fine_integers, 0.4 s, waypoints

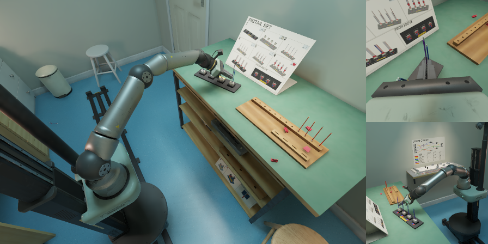R 831 175 81, 68 -47 -56, -57 -82 0, 2. Base. Camera 224 -435 697, 26 58 -77, 87 -49 -8
83069,17512,8085,24372,-7647,12854,196,0,0,0

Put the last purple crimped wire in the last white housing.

83084,17466,7319,24390,-7713,12920,0,-2,0,0
